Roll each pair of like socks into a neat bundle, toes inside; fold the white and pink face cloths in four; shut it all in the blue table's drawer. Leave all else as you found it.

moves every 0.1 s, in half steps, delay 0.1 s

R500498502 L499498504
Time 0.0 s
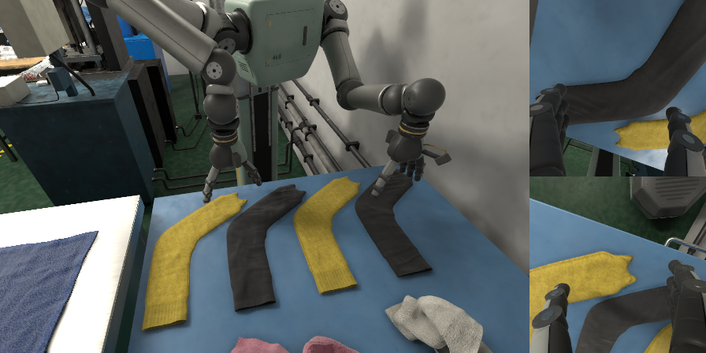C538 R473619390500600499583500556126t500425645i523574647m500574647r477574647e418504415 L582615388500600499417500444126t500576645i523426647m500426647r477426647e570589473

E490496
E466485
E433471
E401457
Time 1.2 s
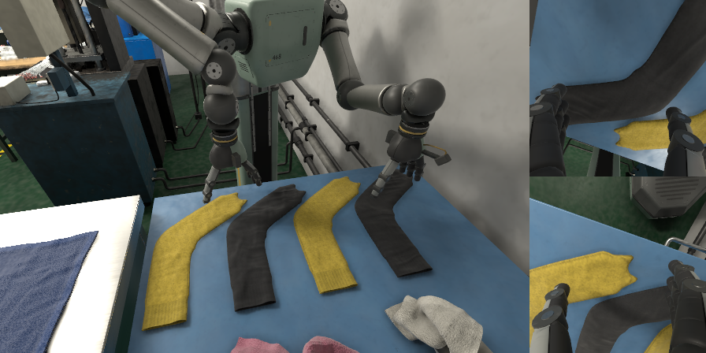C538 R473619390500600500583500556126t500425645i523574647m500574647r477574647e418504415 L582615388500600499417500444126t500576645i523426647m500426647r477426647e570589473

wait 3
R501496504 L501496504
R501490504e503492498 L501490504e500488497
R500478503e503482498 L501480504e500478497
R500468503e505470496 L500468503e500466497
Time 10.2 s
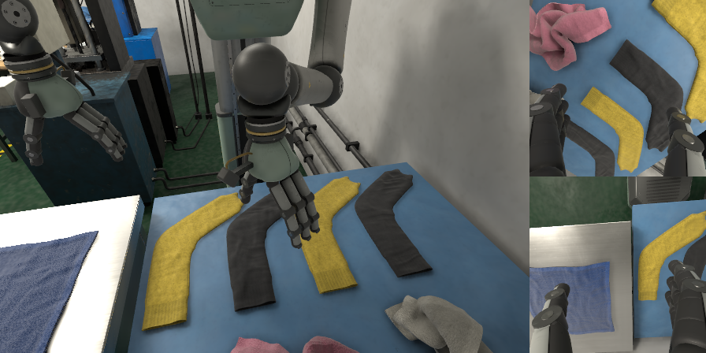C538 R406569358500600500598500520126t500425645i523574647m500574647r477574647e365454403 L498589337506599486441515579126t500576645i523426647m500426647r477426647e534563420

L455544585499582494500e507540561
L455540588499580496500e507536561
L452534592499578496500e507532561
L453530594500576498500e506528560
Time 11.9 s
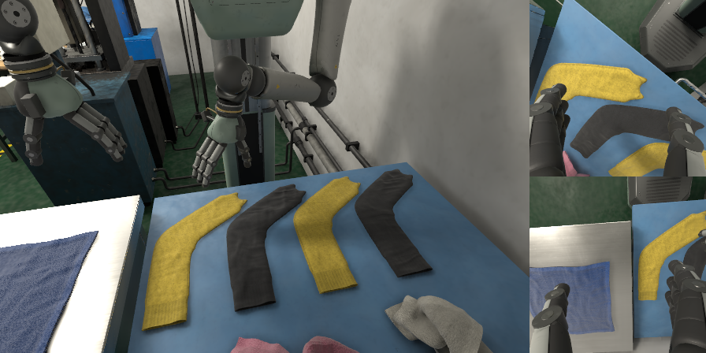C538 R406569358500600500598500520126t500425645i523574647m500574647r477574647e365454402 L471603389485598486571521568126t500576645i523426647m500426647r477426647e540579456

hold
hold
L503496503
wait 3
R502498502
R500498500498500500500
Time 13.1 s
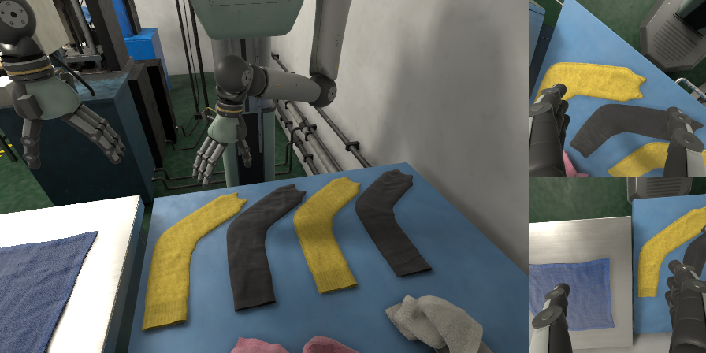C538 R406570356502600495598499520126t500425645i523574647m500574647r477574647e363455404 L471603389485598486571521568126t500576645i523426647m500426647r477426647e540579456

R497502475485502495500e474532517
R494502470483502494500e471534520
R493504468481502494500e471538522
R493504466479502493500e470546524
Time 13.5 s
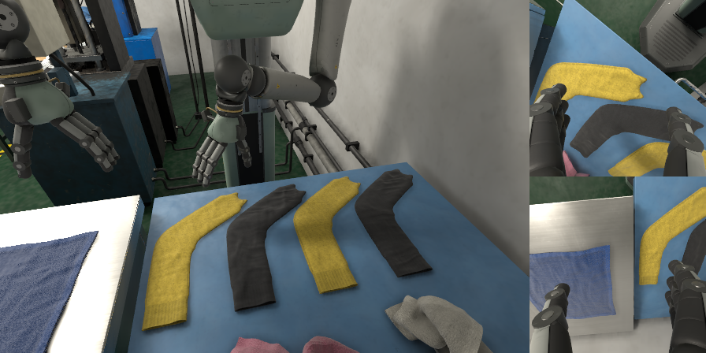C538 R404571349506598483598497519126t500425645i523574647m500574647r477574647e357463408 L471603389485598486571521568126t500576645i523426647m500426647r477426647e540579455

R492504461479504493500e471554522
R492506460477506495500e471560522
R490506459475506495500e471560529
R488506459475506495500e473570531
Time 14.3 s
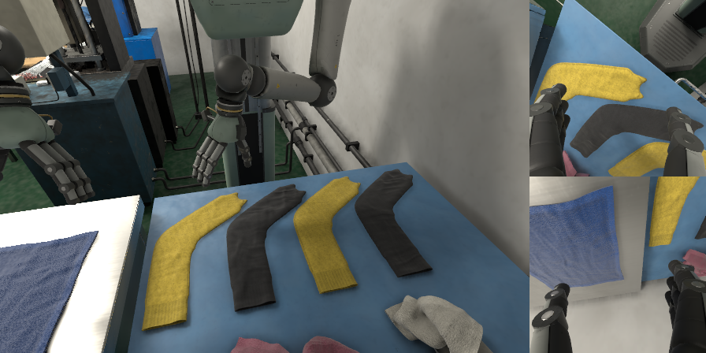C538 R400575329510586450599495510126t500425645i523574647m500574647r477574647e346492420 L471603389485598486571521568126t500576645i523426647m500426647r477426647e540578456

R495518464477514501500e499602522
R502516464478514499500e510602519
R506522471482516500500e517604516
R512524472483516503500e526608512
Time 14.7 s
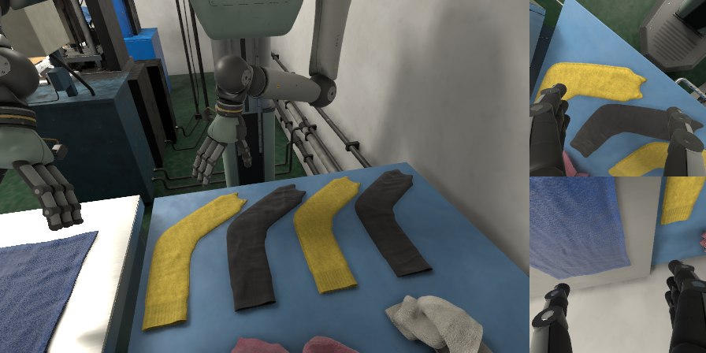C538 R400580321503577437600496500126t500425645i523574647m500574647r477574647e348514424 L471603389485598486571521568126t500576645i523426647m500426647r477426647e540579456

R520524474487516503500e536610506
R527526479491516504500e545604501
R534526483493514505500e554598497
R540524486496510507500e563594493
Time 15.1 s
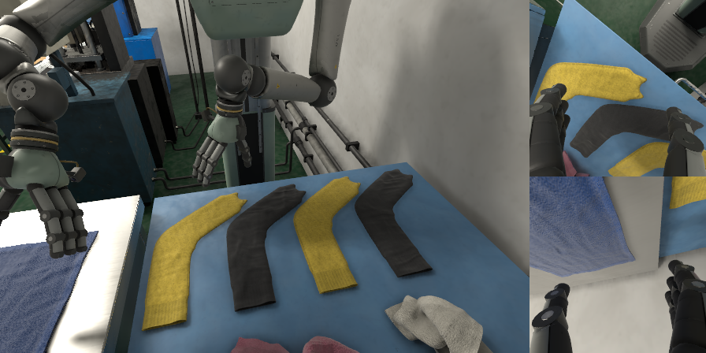C538 R405586315494573431599498489126t500425645i523574647m500574647r477574647e358537424 L471603389485598486571521568126t500576645i523426647m500426647r477426647e540579456

R542520486499508514500e570590486
R545518489505502524500e580584480
R547512492511494533500e585574473
R546502494516488542500e589562466
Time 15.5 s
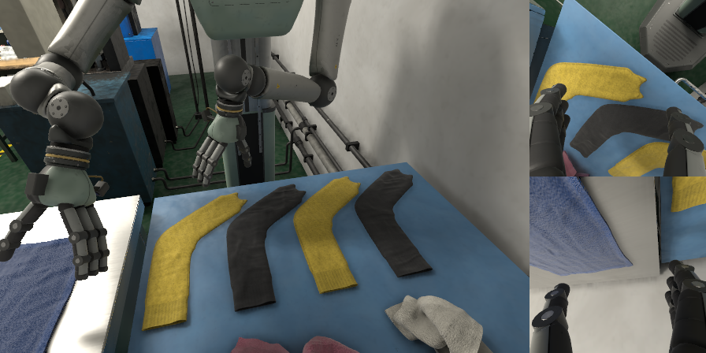C538 R414590312482573434598515489126t500425645i523574647m500574647r477574647e375555420 L471603389485598486571521568126t500576645i523426647m500426647r477426647e540578455

R542496497521484547500e588552463 L501500504
R539488498525482544500e590542462
R541484501529486537500e592532460 L502498502
R544482503528498524500e594524461
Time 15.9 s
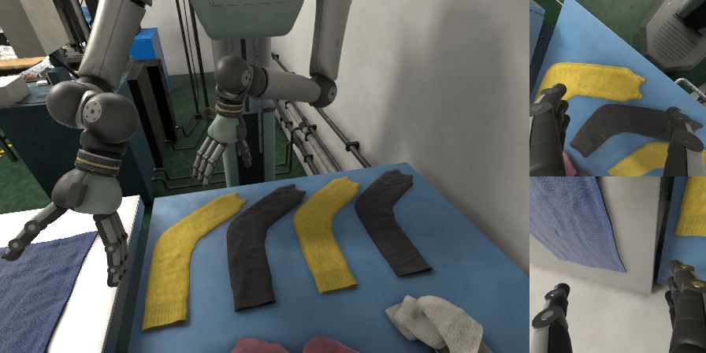C538 R423588311466576445589545506126t500425645i523574647m500574647r477574647e395565412 L471603389485598486571521568126t500576645i523426647m500426647r477426647e540579455

R546488504522514503500e591520466
R548500504517536479500e589516474
R548514506509558459500
R543522507501572449500
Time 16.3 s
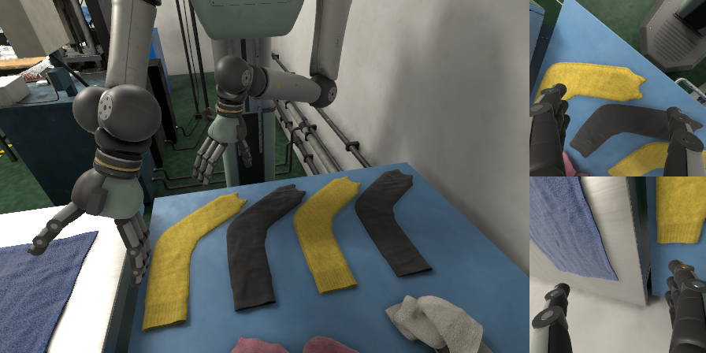C538 R433589312465587464594533489126t500425645i523574647m500574647r477574647e414569407 L471603389485598486571521568126t500576645i523426647m500426647r477426647e540579455

R540528506497580446500
R531530507496578452500
R527528506497574456500
R523526505500572461500
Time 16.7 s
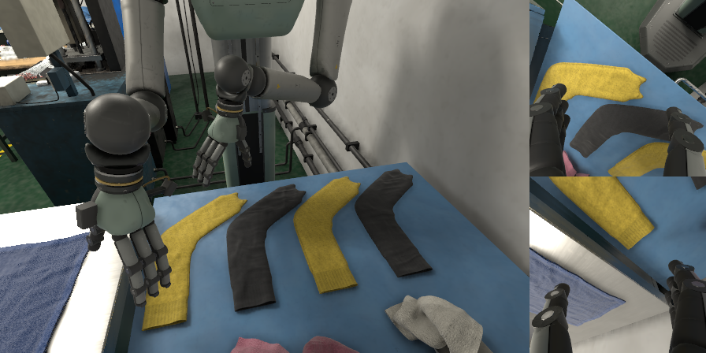C538 R441595313484596478578499437126t500425645i523574647m500574647r477574647e426571408 L471603389485598486571521568126t500576645i523426647m500426647r477426647e540579455

R522524505501566467500
R517522506501558474500
R515520507503550476500
R513516507504542480500
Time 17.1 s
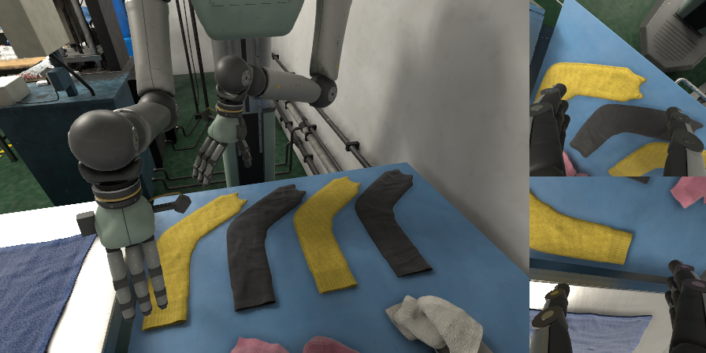C538 R445601314497599484541487410126t500425645i523574647m500574647r477574647e432572409 L471603389485598486571521568126t500576645i523426647m500426647r477426647e540579455

R511512504503534486500
R507508504502524490500
R505506503501516494500
R503502503501508496500
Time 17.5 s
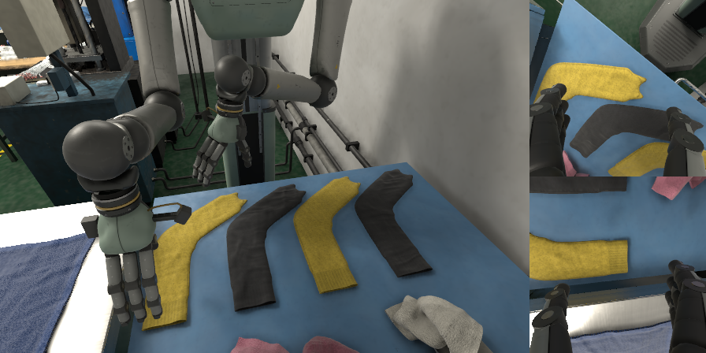C538 R446603314502599487521486403126t500425645i523574647m500574647r477574647e434572409 L471603389485598486571521568126t500576645i523426647m500426647r477426647e540579455

hold
hold
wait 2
R501496504
hold
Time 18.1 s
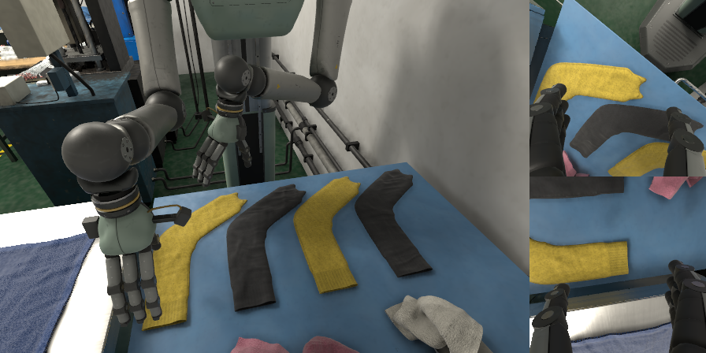C538 R447603314503599487520486403126t500425645i523574647m500574647r477574647e435572409 L471603389485598486571521568126t500576645i523426647m500426647r477426647e540579455

R501496504
hold
hold
R502504502t500501500i500499500m500499500r500499500 L502504502500500498500t500499500i500501500m500501500r500501500
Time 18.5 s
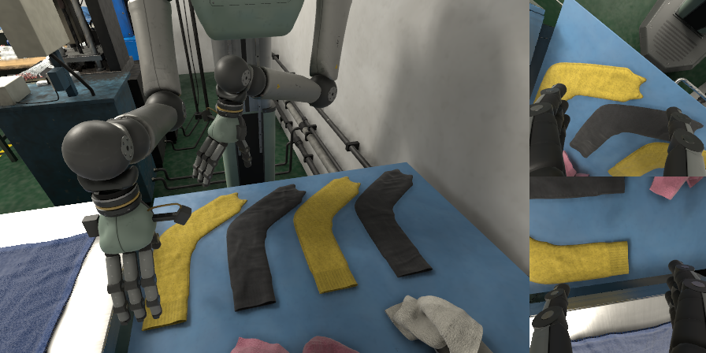C538 R447603315503599487520486403126t500425645i523574647m500574647r477574647e435572409 L471603389485598486571521568126t500576645i523426647m500426647r477426647e540579455

R502510502502500502500t500504500i500496500m500496500r500496500 L502510502503500497500t500495500i500505500m500505500r500505500
R502512502t500508500i500492500m500492500r500492500 L502512502t500492500i500508500m500508500r500508500
R502512502502500500500t500510500i500490500m500490500r500490500 L500512502502500498500t500490500i500510500m500510500r500510500
R502512502502500500500t500510500i500490500m500490500r500490500 L502514502503500497500t500490500i500510500m500510500r500510500
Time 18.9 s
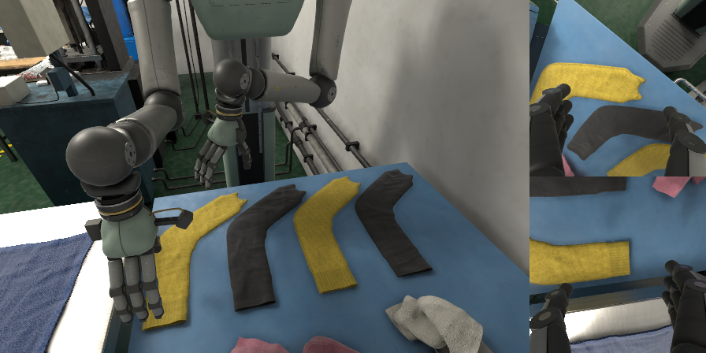C538 R447606315502599488520488403116t500432645i523566647m500566647r477566647e434572409 L471606389487598488571518568117t500568645i523434647m500434647r477434647e539579455

R502510502502500500500t500509500i500490500m500490500r500490500 L502512502503500497500t500491500i500511500m500511500r500511500
R502510502502500500500t500507499i500489499m500489499r500489499 L500512502t500493500i500511500m500511500r500511500
R502512502502500500500t500506499i500489499m500489499r500489499 L500512502502500498500t500494500i500511500m500511500r500511500
R502512502502500500500t500506500i500489500m500489500r500489500 L502512502503500497500t500494500i500511500m500511500r500511500
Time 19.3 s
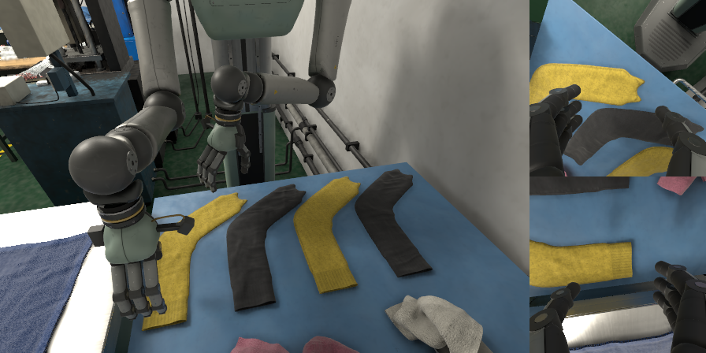C538 R447609315502599490520490403095t500441645i523553646m500553646r477553646e434572409 L471609389489599490571515568095t500559646i523447647m500447647r477447647e539579455

R502512502504500501500t500507500i500490500m500490500r500490500 L502512502503500497500t500493500i500511500m500511500r500511500
R502512502t500508499i500489500m500489500r500489500 L500512502503500497500t500492499i500511500m500511500r500511500
R502512500502500500500t500509500i500488500m500488500r500488500 L500512502t500491499i500512500m500512500r500512500
R500512502502500500500t500510500i500488500m500488500r500488500 L502512502502500498500t500490500i500512500m500512500r500512500
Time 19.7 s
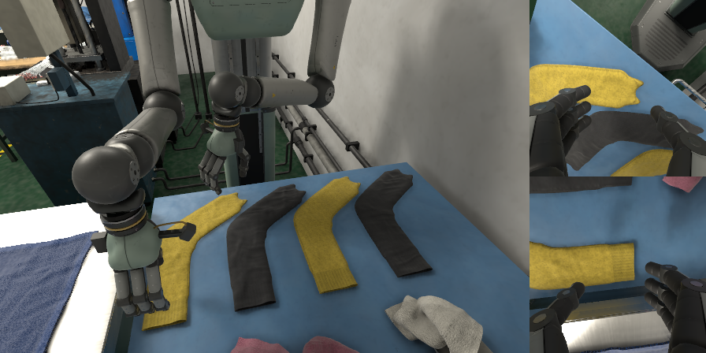C538 R447612315502600492520492402075t500448645i523541646m500541646r477541646e434571408 L471612389491599492572512569075t500552645i523460647m500460647r477460647e538578454

R502510502502500500500t500510500i500488500m500488500r500488500 L502512502503500497500t500490500i500512500m500512500r500512500
R502510502502500500500t500510500i500495500m500495500r500495500 L502512502t500490500i500505500m500505500r500505500
R502512500t500510500i500495500m500495500r500495500 L502514502503500497500t500490500i500505500m500505500r500505500
R502512502502500502500t500510500i500497500m500497500r500497500 L502514502t500490500
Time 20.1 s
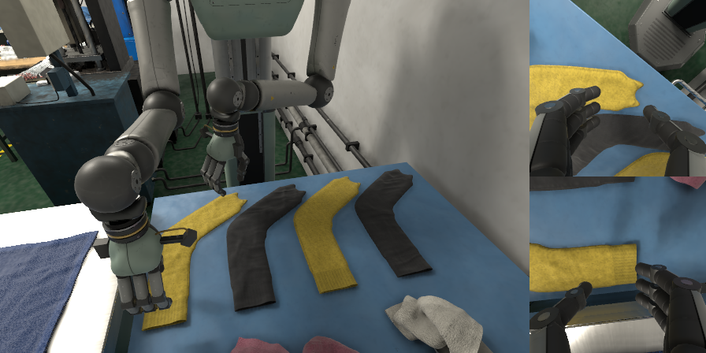C538 R447615315501600494520494402055t500459645i523531646m500531647r477531647e434571408 L471615389494600494572509569055t500541645i523469647m500469647r477469647e537578454

R502510502t500511500i500497500m500497500r500497500 L500510500502500498500t500489500
R502512502502500500500t500503500 L502512502503500497500t500497499i500503499m500503499r500503499
R502512502504500501500t500510498i500493499m500493499r500493499 L502512502t500490498i500507499m500507499r500507499
R502510502t500502500i500499500m500499500r500499500 L500512502502500498500t500498500i500501500m500501500r500501500
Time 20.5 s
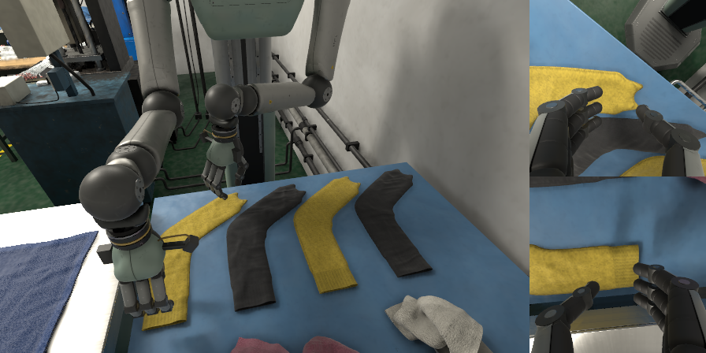C538 R447618315500600496520496402044t500467645i523528646m500528646r477528646e434571407 L471618389496600496572506569043t500533645i523473646m500473646r477473646e536578454

R502512502502500500500t500503499i500499500m500499500r500499500 L502512502503500497500t500498500i500501500m500501500r500501500
R502512502502500500500t500501500i500502500m500502500r500502500 L502512502503500497500t500499500i500497500m500497500r500497500
R502512502502500500500i500502500m500502500r500502500 L502512502t500499500i500498500m500498500r500498500
R500512502502500500500 L500512502502500498500
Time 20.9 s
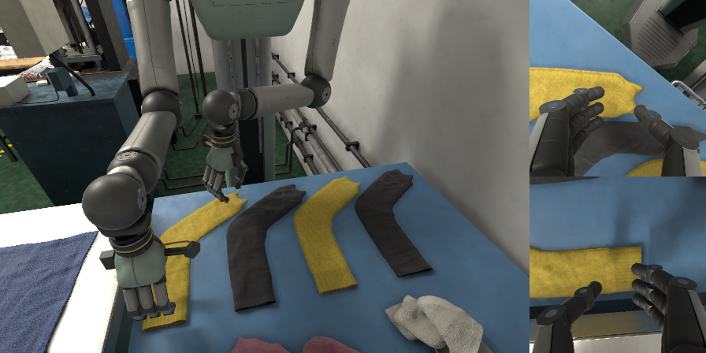C538 R447621315500600498520498402040t500470644i523527646m500527646r477527646e434570406 L471621389498600498572503569040t500531645i523473646m500473646r477473646e535578453

R500512502502500500500 L502514502503500497500
R502510502502500500500 L502512502503500497500
R502510502502500500500 L502510502
L502506502500500498500
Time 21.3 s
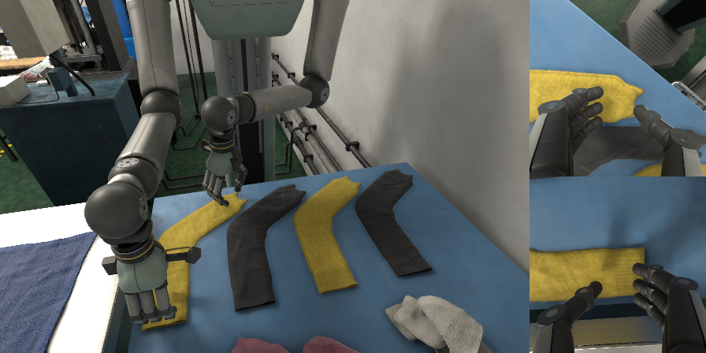C538 R447624315500600500520500402040t500470644i523528646m500528646r477528646e434570405 L471624389500600500572500569040t500530645i523472646m500472646r477472646e534578453

R502500502
hold
hold
R502502502 L500504502500500502500
R501508504498500500500 L500508502
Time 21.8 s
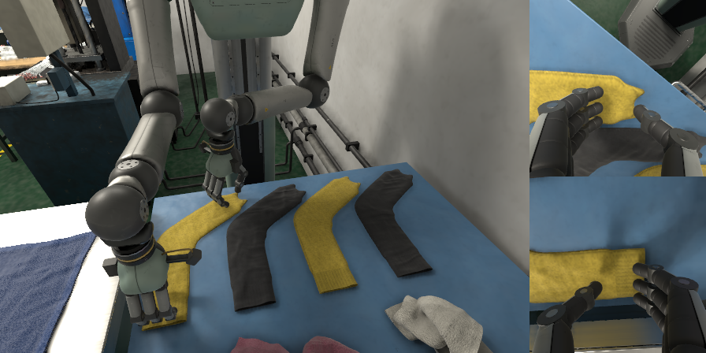C538 R447625315500600500520500402040t500470644i523528646m500528646r477528646e434570405 L471625389500600500572500569040t500530645i523472646m500472646r477472646e534578453

R501510504 L500512502498500502500
R501510504498500500500 L500512500498500502500
R501510504 L502512500498500502500
R501510504496500501500 L502510500
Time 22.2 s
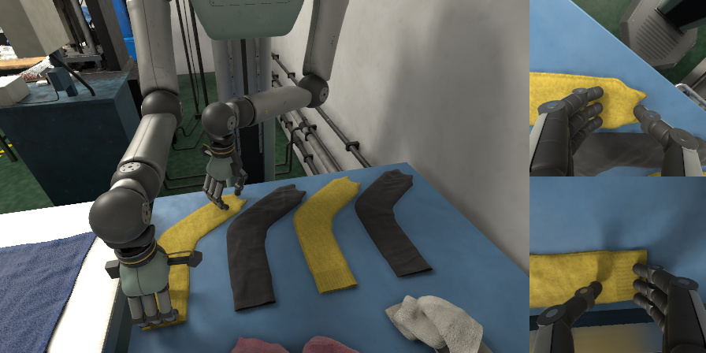C538 R447627315500600498520498402040t500470644i523528646m500528646r477528646e434571407 L471627388499600499572502569040t500530645i523472646m500472646r477472646e533578454

R501510504 L502510502498500502500
R501510506498500500500 L500508502
L500506502500500502500
Rt500499501
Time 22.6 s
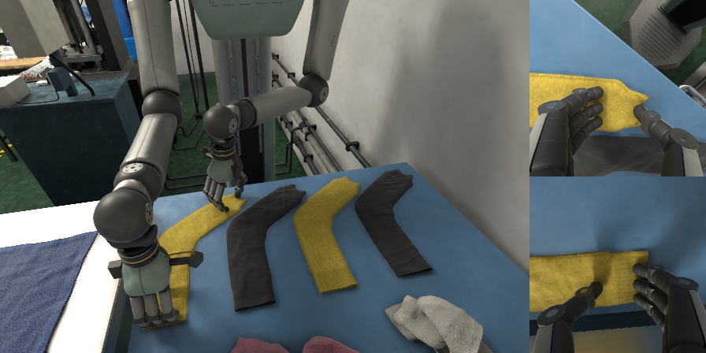C538 R447628315500600497520497402039t500472644i523528646m500528646r477528646e434571408 L470629388498600497572503569040t500530645i523473646m500473646r477473646e533578455

hold
Rt500498502
Rt500500501i500499500m500499500r500499500 Lt500499500i500501500m500501500r500501500
Rt500503501i500496500m500496500r500496500 L500504500t500496500i500504500m500504500r500504500
R501506504t500504500 L498504500
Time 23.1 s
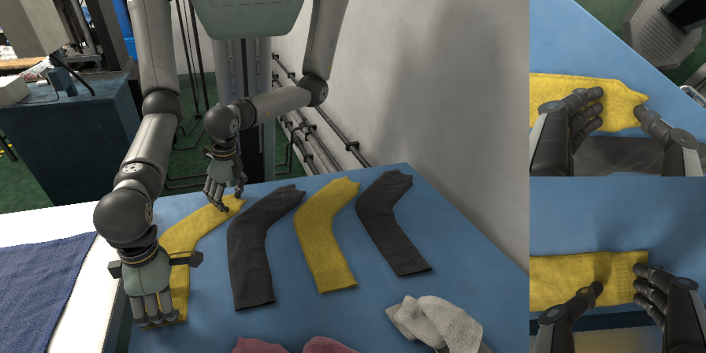C538 R447628315500600497520497402038t500472644i523527646m500527646r477527646e434571407 L470629388498600498572503569039t500530645i523474646m500474646r477474646e533578455

R499504504i500496500m500496500r500496500 L498504498i500504500m500504500r500504500
R499504506t500504500i500496500m500496500r500496500 L498504498t500496500i500504500m500504500r500504500
Ri500496500m500496500r500496500 L498504500t500496500i500504500m500504500r500504500
R501504506t500503500i500496500m500496500r500496500 L498504500i500504501m500504501r500504501
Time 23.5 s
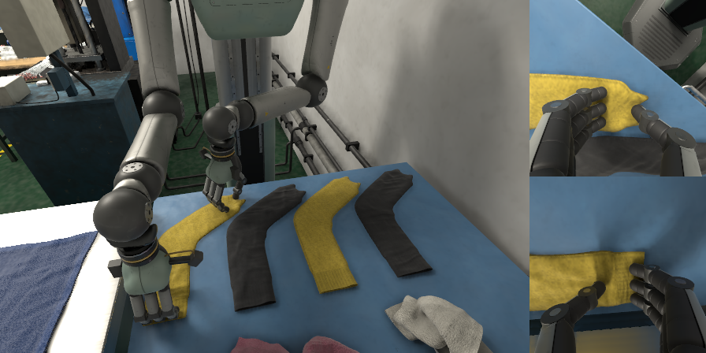C538 R446628316500600497520497402029t500476644i523523646m500523646r477522646e434571408 L470629388498600498572503569031t500526645i523478646m500478646r477479646e532578454

R501504506t500503500i500496500m500496500r500496500 L498504500t500496501i500504501m500504501
R500504508t500503501i500496501m500496501r500496501 L498504500t500496500i500504500m500504500r500504500
R500504508t500503501i500496501m500496501r500496501 L498504500t500496500i500505500m500505500r500504500
R500504508t500503501i500496500m500496500r500495500 L498504500t500495500i500505500m500505500r500504500
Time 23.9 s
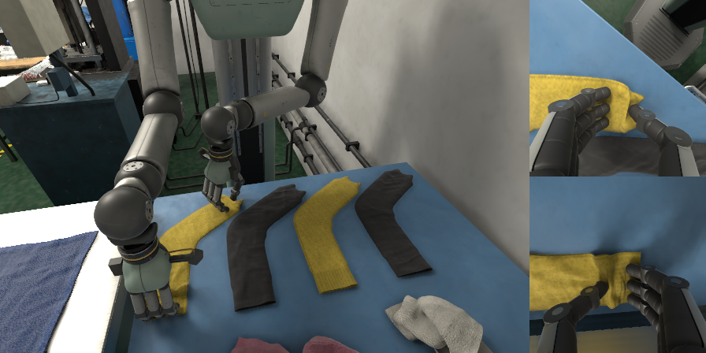C538 R446628317500600497520497402022t500479644i523518647m500518647r477518647e434572409 L469629387498600498572503569022t500523645i523483646m500483646r477483646e531577454

R500504508t500504501i500494500m500494500r500494500 L498504500t500495500i500505500r500504500
R500504508t500504501i500494500m500494500r500494500 L500504500t500495500i500505500m500504500r500504500
R500504508t500504500i500495500m500495500r500495500 L500504500t500495500i500505500m500504500r500504500
Rt500505500i500494500m500494500r500494500 L500504498t500495500i500505500m500504500
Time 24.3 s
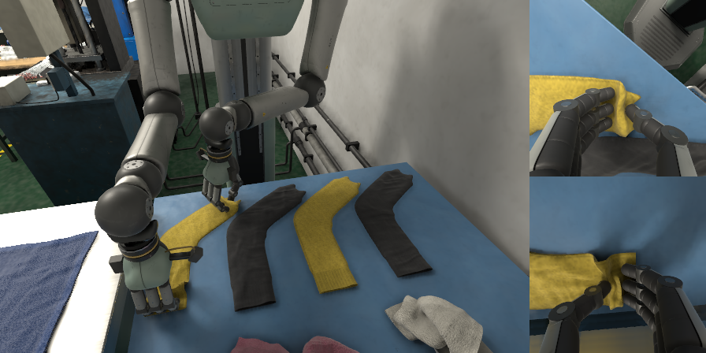C538 R446628318500600497520497402012t500483645i523512647m500512647r477512647e434572410 L468629386498600498572503569012t500518645i523488646m500488646r477488646e531577453

R501504506t500505500i500494500m500494500r500494500 Lt500495500i500505500m500504500r500504500
R501504506i500495500m500494500r500494500 Lt500495500i500505500m500504500
R499504506t500504501i500494500m500494500r500494500 L502504502t500495500i500504500m500504501r500503501
Rt500504500i500494499m500493499r500494499 Lt500495500i500505500m500504501r500503501
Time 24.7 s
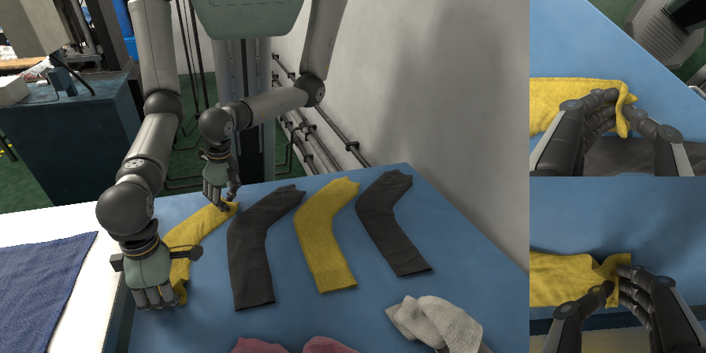C538 R446628318500600496520496402004t500487645i523507647m500508648r477506647e434573411 L468629386498600498572503569004t500513645i523494646m500493646r477492646e530577453

Rt500505500i500494500m500493499r500494500 Lt500495500i500505500m500504500r500504500
Rt500505498i500497499m500495498r500497499 Lt500494500i500505500m500505500r500505500
R501506504t500515493i500494497m500490495r500493496 Lt500496499i500505500m500501500r500505500
Rt500523488i500489495m500484493r500489494 Lt500498499r500504500
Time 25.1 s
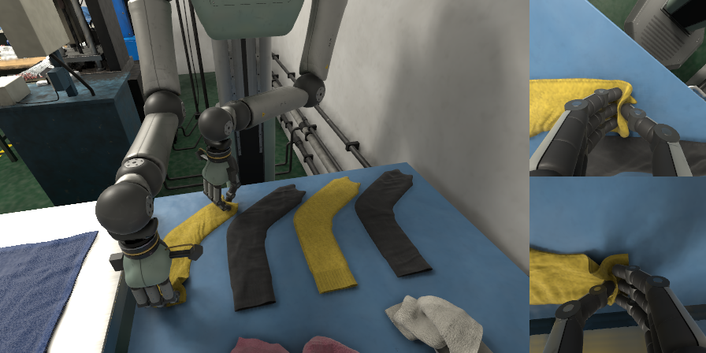C538 R446628319500600496520496402002t500488645i523501646m500507648r477501646e434573411 L468629386498600498572503569002t500512646i523497647m500493648r477496647e530577453

Rt500525486i500489494m500482492r500488494 Lt500492497i500504498m500505498r500502499
Rm500482492 Lt500483492i500508496m500510496r500505497
Rr500495498 Lt500475487i500512494m500514494r500509495
Rt500522488i500498499 Lt500473485i500511494m500516493r500510495
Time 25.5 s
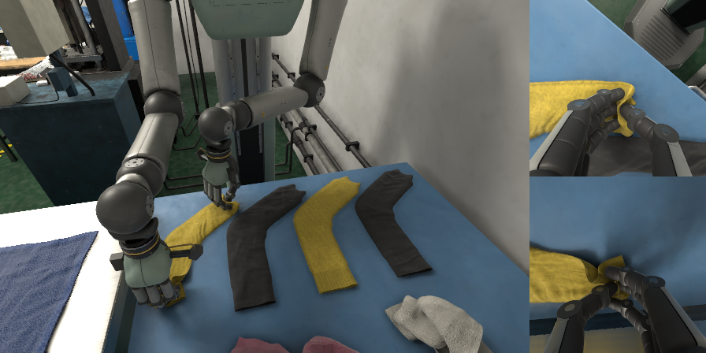C538 R446628319500600496520496402000t500492644i523493641m500509648r477490641e434573411 L468629386498600498572503569000t500511646i523502645m500493647r477501645e530577453

R500500502500500500500 L503498503500500500500m500516493
R499490504498500500500 L503488503498500502500r500504498
R501480504496500499500 L501478504497500503500
R501472504494500499500i500498499 L501470504497500503500
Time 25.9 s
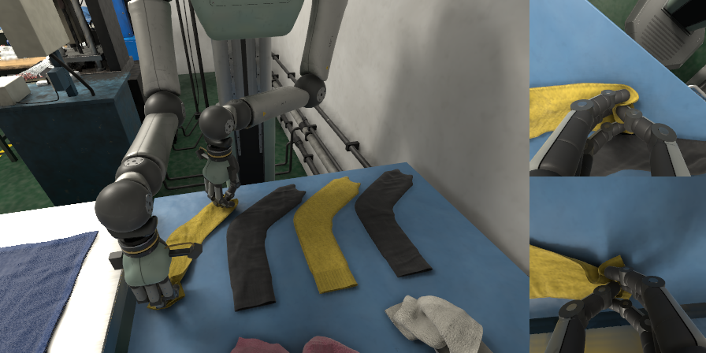C538 R446626319501600495520495402000t500495643i523493642m500511649r477490641e433573412 L468626386496600497572505569000t500505644i523507643m500489649r477507642e532578453

R502470502494500499500m500478490 L503470505497500503500t500480488m500521491
R502470502496500499500i500498499m500477490 L502470502495500503500
R502478502496500499500 L502478502t500483490
R502490502
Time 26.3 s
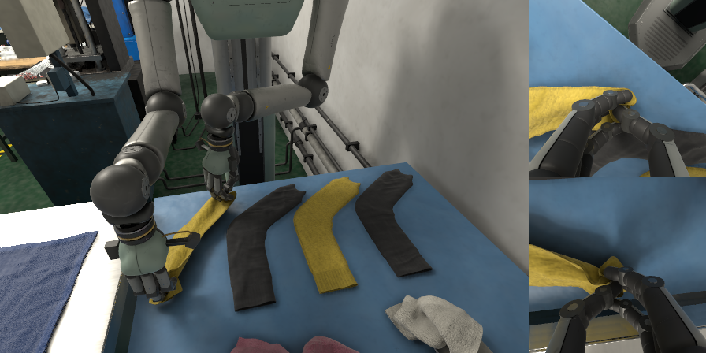C538 R446621319502600491520491402000t500497642i523492641m500512650r477490641e434574414 L468621386494600494572508569000t500502642i523508642m500487650r477507642e533578453

hold
L500498502
Lr500502499
hold
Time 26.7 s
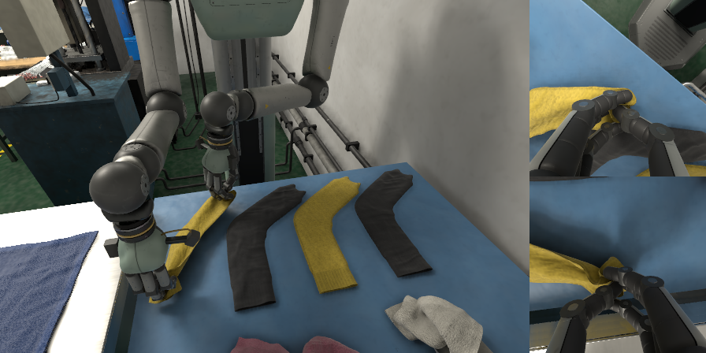C538 R446621319502600491520491402000t500497642i523492641m500512650r477490641e434574414 L468620386494600494572508569000t500502642i523508642m500487650r477507642e533578453

R502494502 L503496503500500502500
R505478503 L509480504497500503500m500523490
R514460503496500499500 L513460505495500505500
R518450504494500499500 L515452505495500505500
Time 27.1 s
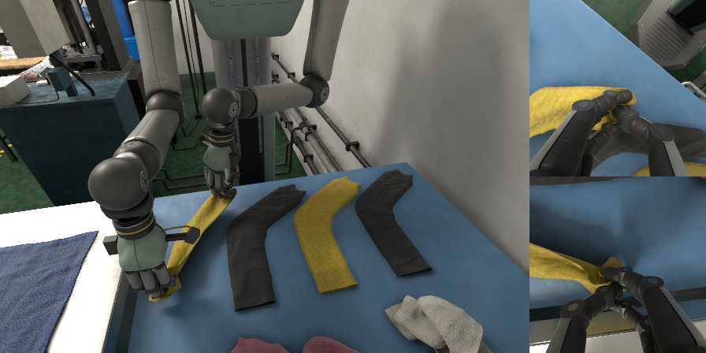C538 R447616319502599490520490403000t500497642i523492641m500512650r477490641e434574414 L469616386492599492572511569000t500502642i523508642m500487650r477507641e535578454

R517450506 L517452508495500505500
R515452505496500499500 L517452506494500507500
R517454506496500499500 L519454506494500507500
R526462512496500499500 L527464510495500505500
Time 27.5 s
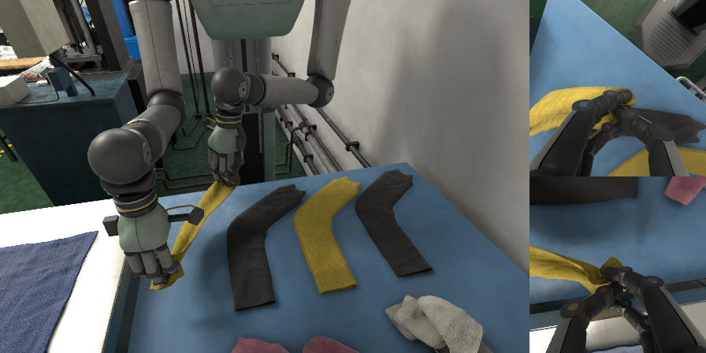C538 R450606320503599487520487403000t500497642i523492641m500512650r477490641e435574414 L473606387487598488571517568000t500502642i523508642m500487650r477507641e539579455

R538472514494500499500 L537474516495500503500
R543482517494500501500 L545482520495500503500
R545482518494500499500 L547482520495500505500
R545482518494500499500 L545484518497500505500e530502531
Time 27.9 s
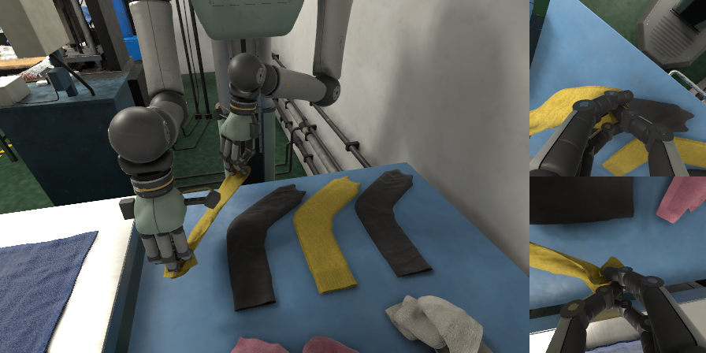C538 R459601323503598483520482404000t500497642i523492641m500512650r477490641e435575416 L481601390484597484571522567000t500501642i523510641m500487650r477507641e545580461

R545484518496500499500 L545486518497500503500i500501500e529500529
R545488520496500499500 L545488520498500502500
R544490522496500499500 L545490520498500502500
R544494524 L544494524
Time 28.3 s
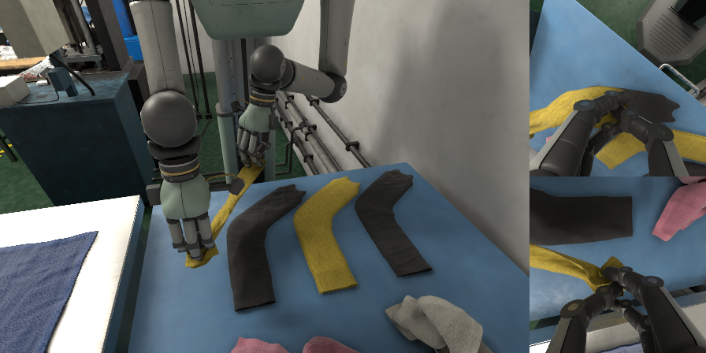C538 R469599327503598479520479404000t500497642i523492641m500512650r477490641e435575418 L491599394482597483570525567000t500501642i523511641m500487650r477507641e552580469

R544496526498500500500 L544496526
R544498526 L544498526
R544498524 L544500526
R544498524498500498500 L544500524
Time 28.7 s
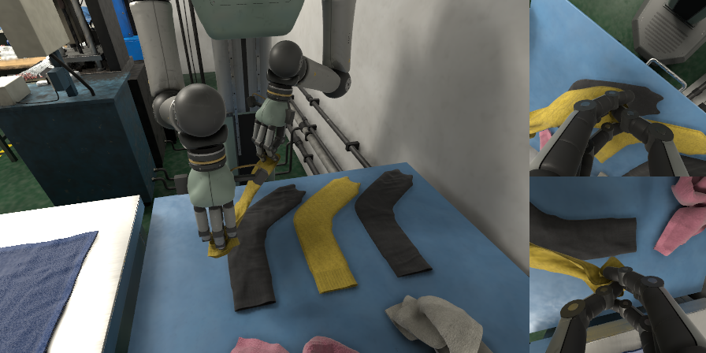C538 R479599332503598479520478404000t500497642i523491641m500513650r477490641e436575419 L501598399481597482570526567000t500501642i523511641m500487650r477507641e557579477

R544498524 L544500524
R544498526 L544498526
R544498526498500500500 L544498526
R544498526 L544500526
